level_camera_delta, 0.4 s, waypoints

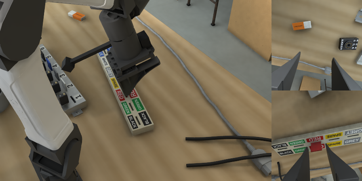R -49 520 539, 24 97 9, -34 0 94, 41. L -213 454 1002, 2 100 -1, -56 2 82, 75. Camera 565, -3 70 71, 100 4 0

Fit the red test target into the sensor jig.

R500500500500500500473
